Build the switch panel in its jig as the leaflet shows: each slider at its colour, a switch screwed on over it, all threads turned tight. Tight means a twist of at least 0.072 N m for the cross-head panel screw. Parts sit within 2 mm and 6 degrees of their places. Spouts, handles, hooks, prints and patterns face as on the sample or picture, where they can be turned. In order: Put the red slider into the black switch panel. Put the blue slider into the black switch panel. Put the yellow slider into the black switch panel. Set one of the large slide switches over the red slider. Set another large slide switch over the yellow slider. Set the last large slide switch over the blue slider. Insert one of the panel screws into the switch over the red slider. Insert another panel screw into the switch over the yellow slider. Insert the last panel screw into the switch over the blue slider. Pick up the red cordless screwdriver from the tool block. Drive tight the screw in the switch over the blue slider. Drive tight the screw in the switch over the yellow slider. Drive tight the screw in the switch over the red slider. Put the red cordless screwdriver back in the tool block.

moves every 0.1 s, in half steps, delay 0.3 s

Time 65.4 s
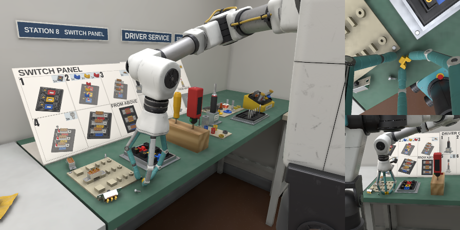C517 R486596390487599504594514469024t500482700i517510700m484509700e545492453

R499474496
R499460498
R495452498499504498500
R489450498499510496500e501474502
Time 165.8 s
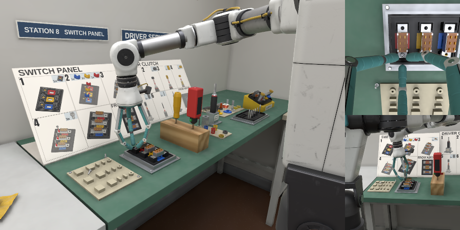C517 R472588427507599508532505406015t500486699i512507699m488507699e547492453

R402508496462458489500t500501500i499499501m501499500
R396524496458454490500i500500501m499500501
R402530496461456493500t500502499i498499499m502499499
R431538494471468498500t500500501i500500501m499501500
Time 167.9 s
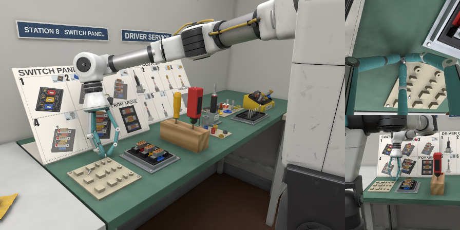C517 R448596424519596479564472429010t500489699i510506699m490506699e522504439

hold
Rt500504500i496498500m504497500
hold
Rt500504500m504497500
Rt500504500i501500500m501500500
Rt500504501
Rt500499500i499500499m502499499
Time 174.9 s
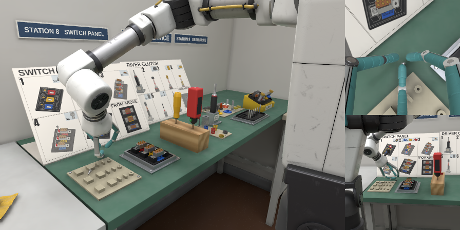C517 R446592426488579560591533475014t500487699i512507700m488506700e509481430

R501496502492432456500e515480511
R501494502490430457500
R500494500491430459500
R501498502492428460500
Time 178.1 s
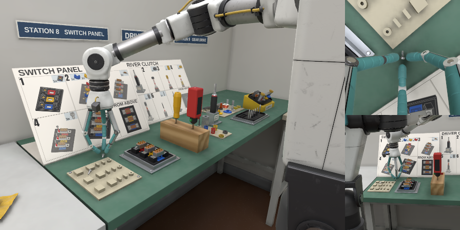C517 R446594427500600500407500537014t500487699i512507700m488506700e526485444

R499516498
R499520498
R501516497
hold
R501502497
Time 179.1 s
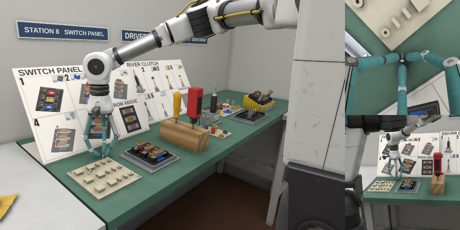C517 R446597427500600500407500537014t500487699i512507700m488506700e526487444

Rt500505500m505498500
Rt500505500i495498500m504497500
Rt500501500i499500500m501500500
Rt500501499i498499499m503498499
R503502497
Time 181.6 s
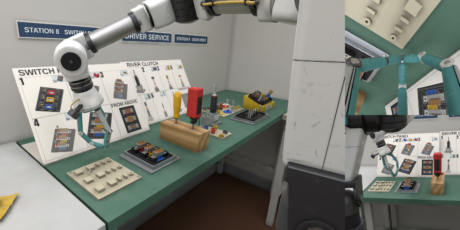C517 R450587421520594529422496563004t500492699i507504699m493504700e511477432

R513502465558534495500
R511514472546526498500
R508526480532516499500
R505532490
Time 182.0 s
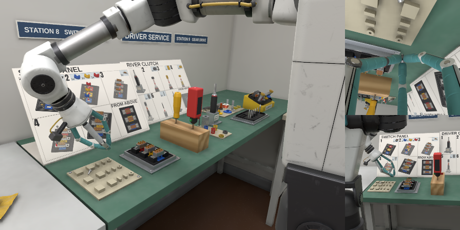C517 R453586417535578553439476576004t500492699i507504699m493504700e497481415

R502530495
R501518497
R501508497
hold
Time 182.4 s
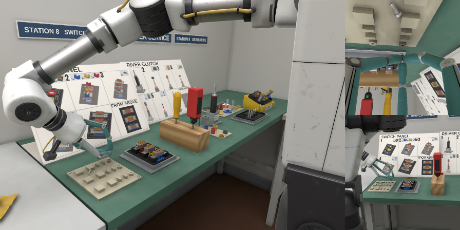C517 R454589415541567562446463576004t500492699i507504699m493504700e490488403

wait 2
R500502500
R501506502
R503510501
R502508499
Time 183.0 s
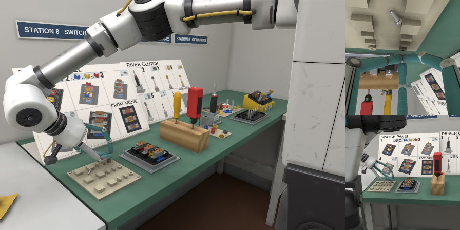C517 R454591415541567562446463575004t500492699i507504699m493504700e490490402

R500506496
R499504492
R498502490
R498500490
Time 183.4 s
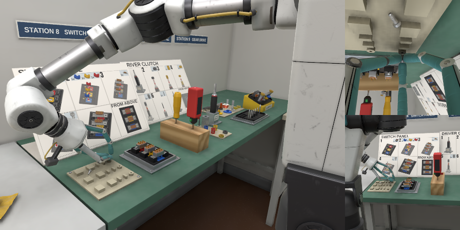C517 R454593415541567562446463576004t500492699i507504699m493504700e490491402

R498500490
R499502492
hold
hold
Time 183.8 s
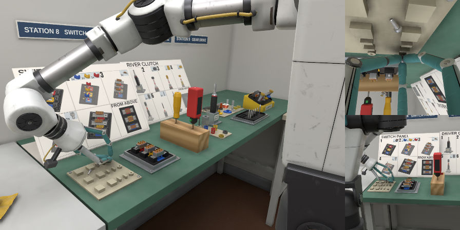C517 R454594414541567562446463575004t500492699i507504699m493504700e490492401

hold
Ri500499500m501500499
Rt500497500i503501500m498502499
Rt500494501i506503501m495503500
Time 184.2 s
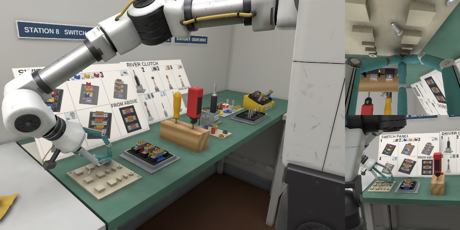C517 R454594414541567562446463575002t500492699i506504699m494503700e489493400

Rt500493501i507503501m494504501
Rt500496500i508503501
R499498498i508502502m498501500
Ri508502502
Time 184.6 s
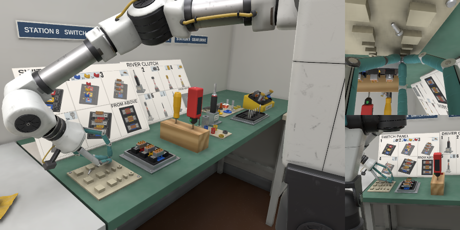C517 R454594414541567562446463575009t500488700i507505698m490506699e489493400

Ri501500500
Ri498500500
R501498497
hold
hold
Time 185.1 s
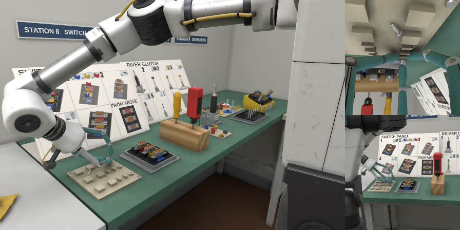C517 R454594414541567562446463576018t500485699i515508700m487507699e489493400

R501486497
R501476497501502502500
R502468499502508510500
R504470499502516523500
R504478500501528538500
R507484502502540551500
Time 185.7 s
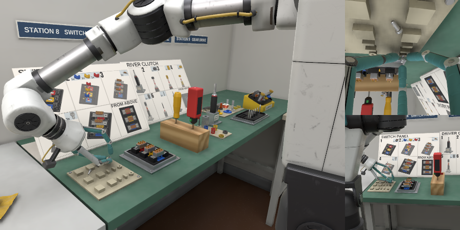C517 R454593414540567562446463576017t500485699i513508700m487507699e490492401

R508490504499548556500
R510492505498552558500
R510494503496554557500
R510494503493556556500
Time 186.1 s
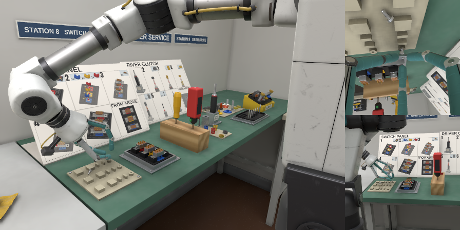C517 R454590414536574557465454581017t500485699i513508700m487507699e493485408

R510494503491560555500
R508494504490562553500
R510494503487562550500
R510494503485562546500
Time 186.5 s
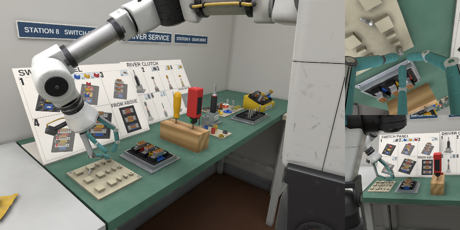C517 R455590414524585546508451587017t500485699i513508700m487507699e501480421

R508494505483564545500e570494561
R508496505479566542500e570498557
R508496505479566540500
R510496503477564536500
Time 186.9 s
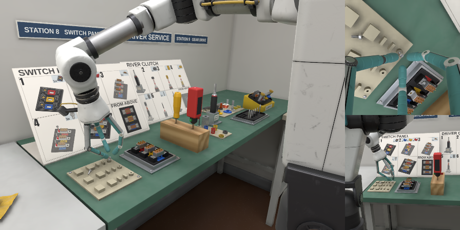C517 R455590414512594533551466579017t500485699i513508700m487507699e512477433

R510496503478558532500
R507498502479550525500
R504502500483536517500
R504506499489522511500
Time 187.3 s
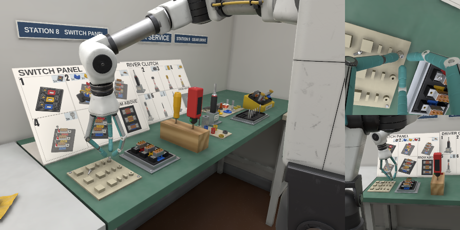C517 R456590414498598519583491556017t500485699i513508700m487507699e524477442

R502506499
R501504497
hold
hold
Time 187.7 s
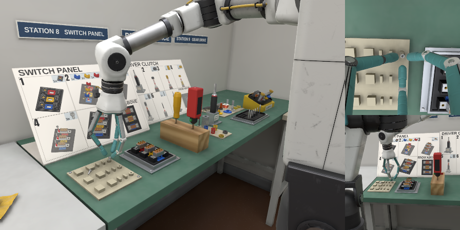C517 R456590414490599510594506534017t500485699i513508700m487507699e532479447

hold
R501504497
R499510498
R499514498
R499514498
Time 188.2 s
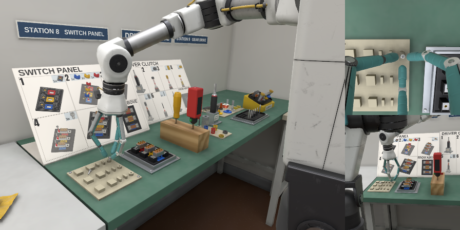C517 R456591414489599509594507533017t500485699i513508700m487507699e533480448

R501510497
hold
hold
hold
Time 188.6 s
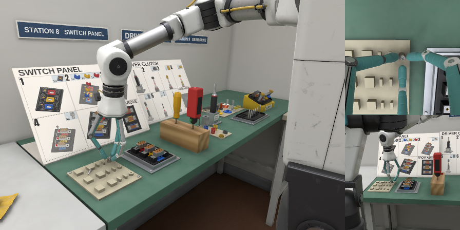C517 R456593415490599509594507533017t500485699i513508700m487507699e532481447

Rt500502500i497498500m502499500
Rt500504500i495497500m504498500
Rt500504500m504498500
Rt500501500i498498499m501499500
Rt500501499i497498498m502499499
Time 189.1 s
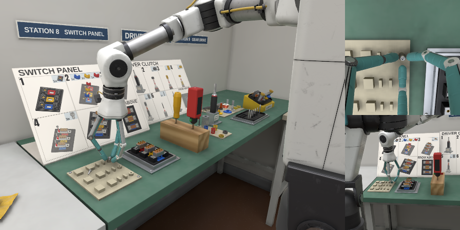C517 R456594414489599509594507533016t500486699i512507700m488507699e532482447

Rt500503499i496497498m502499499
Ri497498499
hold
hold
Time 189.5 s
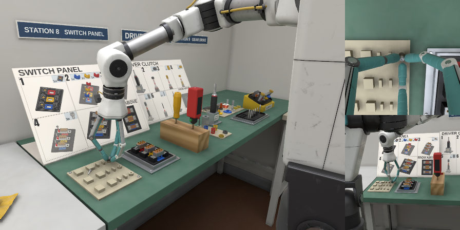C517 R456594414489599509594507533009t500488699i509505699m491505699e532482447

R502490495
R502482495i498497499
R502466495
R503454497500502500500
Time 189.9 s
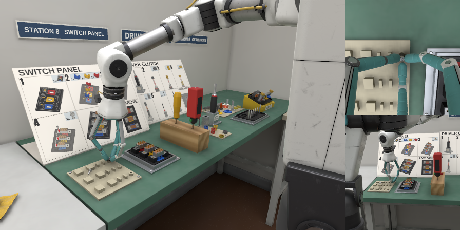C517 R456594415489599509594507533007t500489699i508506699m493504699e532482447

R504452499500508500500i498500500
R509458501500520500500
R513472500497528499500t500499500i500501500
Rt500501500i500499500m501499500
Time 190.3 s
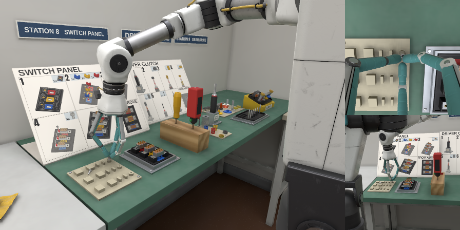C517 R456590414489599509594507533004t500491699i507503698m493504699e533479448

R506492498
Rt500501500i499500500
Rt500498501i501501501m499501501
Rt500500501i499500500m501500500
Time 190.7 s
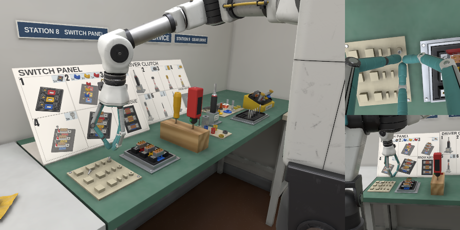C517 R458585415491599509598507521003t500491699i506503699m493504698e535477449

R499496498500498500500t500499500i500500499m501500500
R499496496500496500500t500498500i503502500m498501500
R494508496503488501500t500495500i507504501m494503501
R490528495503480501500t500495500
R490538495503478501500
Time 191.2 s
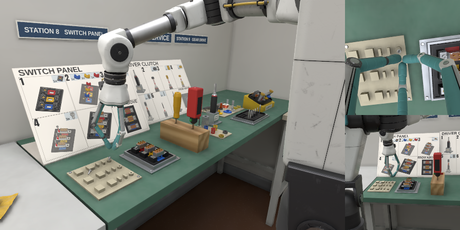C517 R458584415491599509598507520003t500491699i505503699m493504699e535477449

R492536496502482499500i502501500
R496522495
R499510496
hold
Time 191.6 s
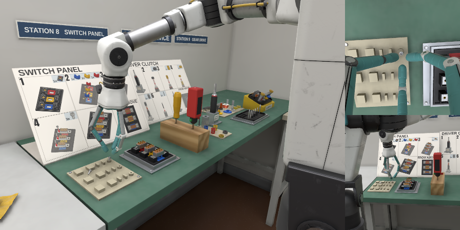C517 R456588414490599509596507529015t500486699i512507700m488507700e534479448

hold
hold
R501504497501500502500
R501510497
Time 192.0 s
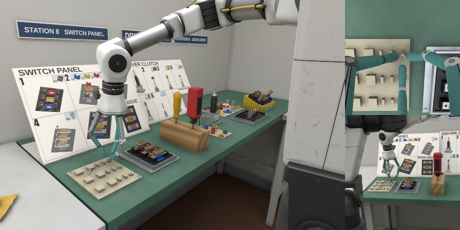C517 R456591414490599509594506533017t500485699i513508699m488507700e533481448

R501514497
R501514497
R501510497
hold
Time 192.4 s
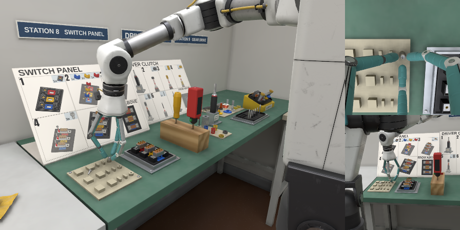C517 R456592414489599509594507533017t500485699i513508699m488507700e533481448

hold
hold
Rt500502500i498499500m503498500
Rt500504500i496498500m505497500
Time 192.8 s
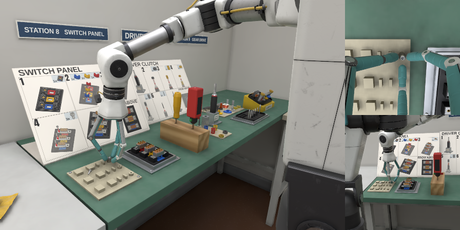C517 R456594414489599509594507533017t500485699i513508699m488507700e533482448

Rt500504500i496498500
Rt500501500i499500500m501499499
Rt500501500i497498499m503499499
Rt500502500m503498499
hold
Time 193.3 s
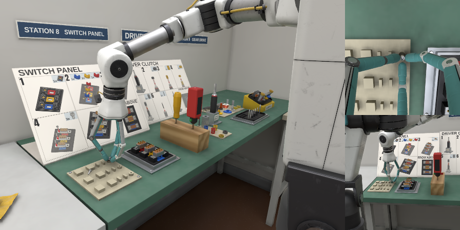C517 R456594414489599509594507533009t500489699i510506700m492504700e533482448

hold
Rt500502499m501500500
hold
hold
R501492497
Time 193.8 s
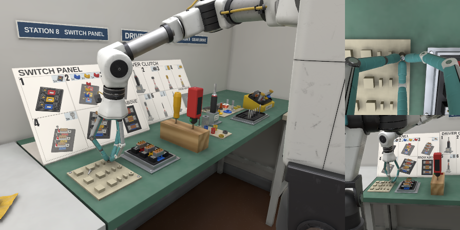C517 R456594414489599509594507533005t500489700i509506699m495502699e533482448

R502482495
R502466495
R503454497500502500500
R504452499500508500500
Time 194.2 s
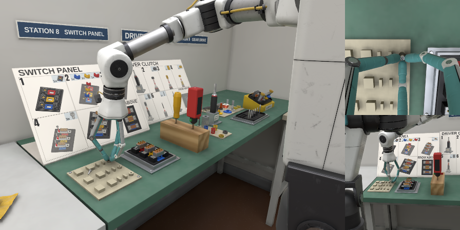C517 R456594414489599509594507533005t500489699i509506699m496503699e533482448

R508458499497518499500
R518470502495538498500
R527482505495556498500e518488508
R534488506495568498500
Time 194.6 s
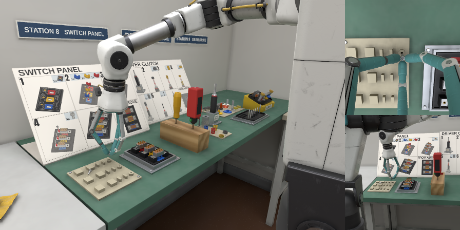C517 R456588414489599509595507532005t500489699i509506699m496503699e534479448

R538490505497574497500
R538490505497578497500
R538492505497580497500
R538492505499580498500
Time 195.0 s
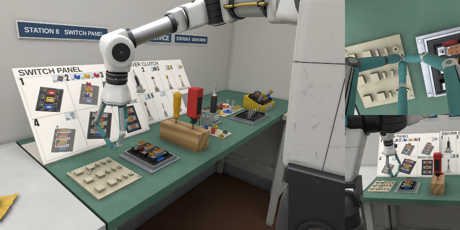C517 R460584415492599509600507505005t500489699i509506699m496503699e537477449

R538492505499580498500e520492508
R538490505501578497500
R539490507501578497500
R539492507503578497500
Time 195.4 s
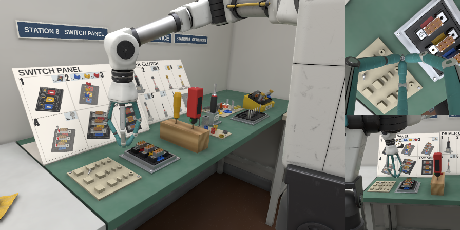C517 R467583417498600509591505459005t500489699i509506699m496503699e540476451

R537494508503578497500
R532500505503566497500
R524508502504552499500
R517518500504532499500
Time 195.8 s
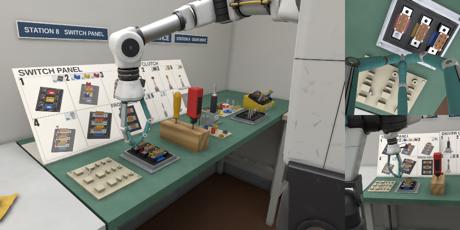C517 R474582418504600509564505423005t500489699i509506699m496503699e543475452

R508522499502516499500
R504518499i498497499
R501510497500502500500
hold
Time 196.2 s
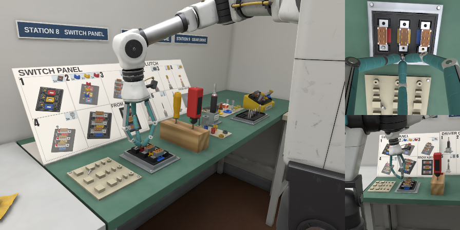C517 R479583419508599509535506407005t500489699i509506699m496503699e544476453

hold
hold
R502502499502500495500
R503508503505500492500
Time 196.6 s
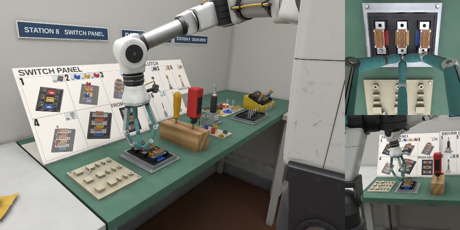C517 R479586419508599509532506406005t500489699i509506699m496503699e544477452

R503512503505500490500
R503512501
R502508499503500497500
R501506497
hold
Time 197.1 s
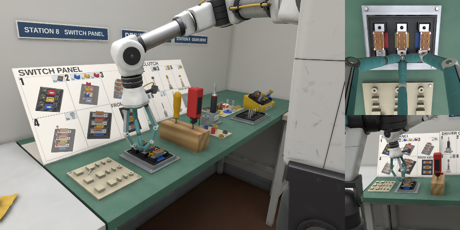C517 R480587420512599511533506406005t500489699i509506699m496503699e542478452

hold
R499500496
hold
R499500496498500501500
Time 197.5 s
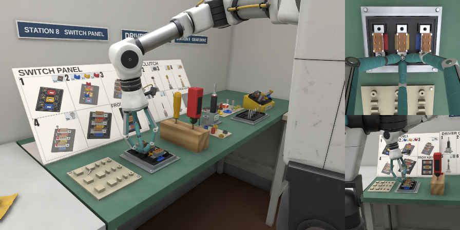C517 R480589420513598512533507406005t500489699i509506699m496503699e540479451

R500498496497500503500
R504498499492500507500
R505498502487500511500
R508498505484500514500e562506522
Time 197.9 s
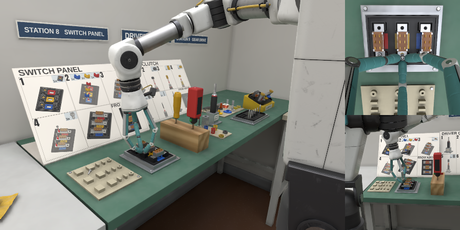C517 R480589420513598512533507406005t500489699i509506699m496503699e540479451

R509498507482500515500
R508498505486500514500
R505498502489500511500
R503498501492500507500
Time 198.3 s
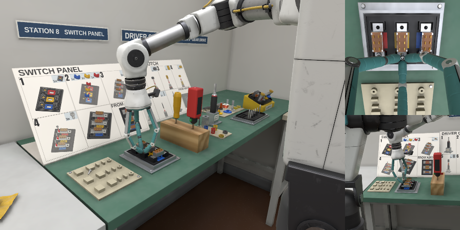C517 R480589420507600504533502405005t500489699i509506699m496503699e546480453

hold
hold
hold
Ri499498500
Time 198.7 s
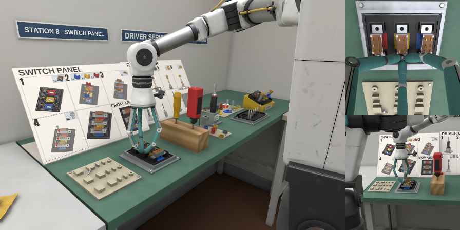C517 R481589421501600498533497406005t500489699i509506699m496503699e554481456

Rt500501500i500499500
Rt500499500i501500500
Rt500498500i501501500m499501500
Rt500498500i502501500m498501500
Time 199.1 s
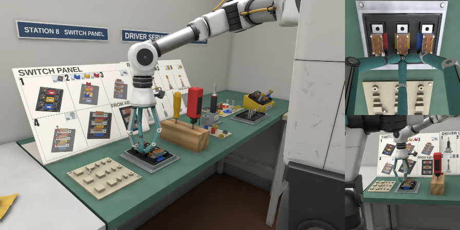C517 R481589421501600497533497406005t500489699i509506700m496503699e555481456

Rt500497500i502501500m497502500
Rt500499500m494503501
Rt500499500m494503501
hold
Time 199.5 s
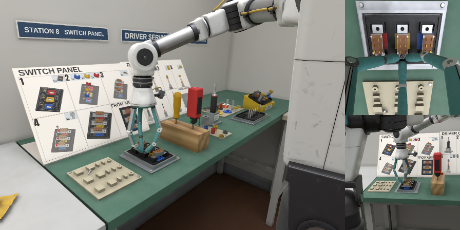C517 R481589421501600497533497405009t500487699i511507700m494504699e555481456

R500498496
hold
hold
R498490494
R498480494
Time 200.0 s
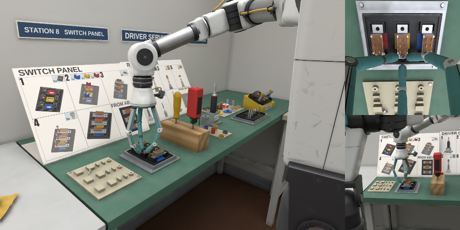C517 R480589421501600497533497405015t500486699i512507700m488507700e555481456

R498460494
R498444494502496499500t500501500i500499500
R493444492500480500500
R487456488500462500500
R479476484501442502500
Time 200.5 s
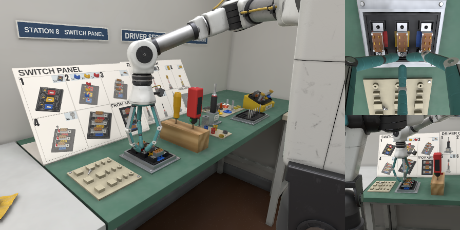C517 R480587420501600497533497406015t500486699i512507700m488507700e555480456

R474490482501430502500e476496494
R473498478501424502500e467498491
R472502476501422502500
R470504477501420502500
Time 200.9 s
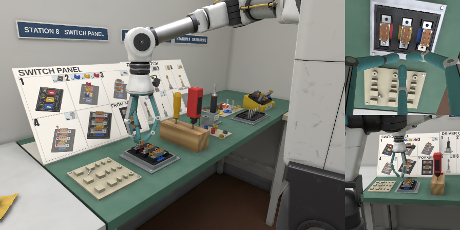C517 R478579419501600497549497413014t500487699i512507700m488507700e554477456

R471502479501420502500
R471502479501420502500
R471504479501420502500
R471504479501420502500
